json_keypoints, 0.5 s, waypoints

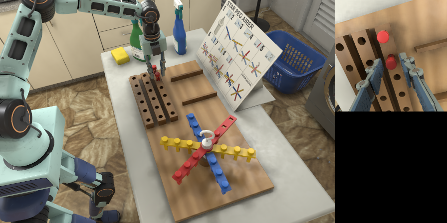R 472 363 92, -1 0 -100, 99 12 0, 36. Base. Camera 419 -509 843, 6 65 -76, 98 -18 -8
{"arm": {"points": [472.6, 362.5, 212.0, 444.3, 359.6, 92.2, 499.8, 366.3, 91.9]}, "base": [0.0, 0.0, 0.000]}

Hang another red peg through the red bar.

{"arm": {"points": [473.6, 362.7, 212.2, 462.7, 361.7, 92.3, 483.3, 364.2, 92.2]}, "base": [0.0, 0.1, 0.000]}
